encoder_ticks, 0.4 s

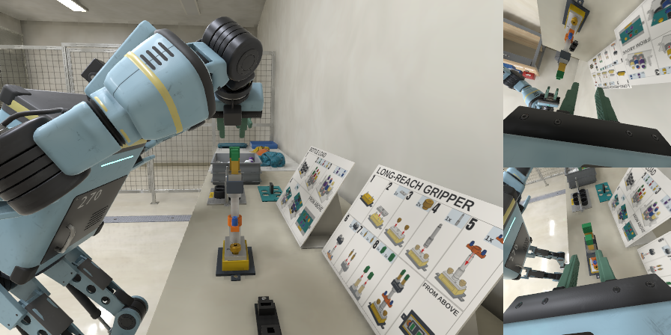R joints 133 43 -67 75 -46 93 -51, 543 -177 365, -12 76 -64, 99 16 1, 31. L joints 151 58 -90 105 -54 56 -16, 532 165 367, 36 -74 -57, 90 44 0, 31. Torso joints 325. Base. Camera 632 -780 407, -8 98 -20, 100 8 1
3566,2535,1284,2906,1528,3106,1467,31,3771,2713,1021,3240,1429,2685,1870,31,325,0,0,2048

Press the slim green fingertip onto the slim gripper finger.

3572,2539,1288,2893,1530,3122,1463,31,3773,2712,1022,3240,1429,2686,1870,31,325,0,0,2048
